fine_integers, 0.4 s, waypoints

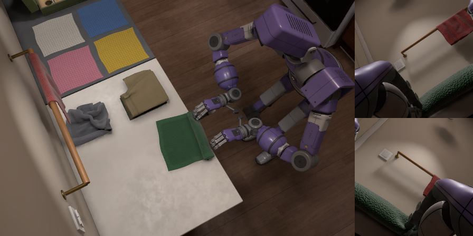R 520 -75 821, 85 4 -53, 53 0 85, 4, tips 16 32 125, 21 51 126, 3 52 126, -13 49 123. L 520 82 821, 85 -3 -53, -53 0 -85, 0, tips 15 -44 123, 21 -53 125, 4 -50 124, -13 -51 121. Base. Camera 960 571 2415, -20 -39 -90, -89 46 0
52027,-7473,82102,15978,16342,9252,422,1646,3201,12530,2117,5065,12576,313,5181,12620,-1279,4918,12253,51966,8216,82077,-16014,16319,-9199,0,1498,-4356,12333,2073,-5270,12505,405,-4959,12448,-1274,-5067,12132,0,0,0

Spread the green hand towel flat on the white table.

52122,-7523,82144,16265,16670,8887,0,1676,5193,11891,1990,3896,12158,388,4529,12323,-1226,4670,12148,52065,8173,82217,-16297,16581,-8952,0,1514,-4511,12242,2098,-4958,12397,412,-4892,12458,-1274,-5059,12133,21,-3,0
